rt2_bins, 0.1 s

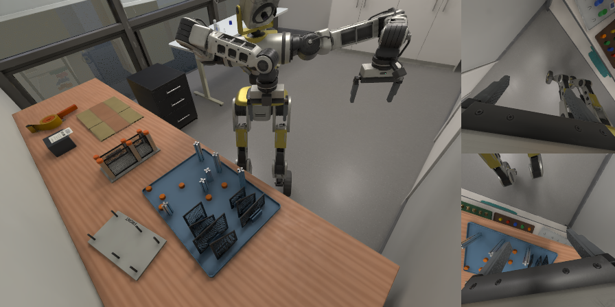R 397 72 1057, 0 0 -100, 0 100 0, 110. L 300 432 1068, 0 0 -100, 0 -100 0, 110. Base. Camera 1069 125 1551, -68 -22 -70, -18 97 -13

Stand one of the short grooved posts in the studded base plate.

0 128 128 128 128 128 128 0 127 128 128 128 128 128 0 150 128 136
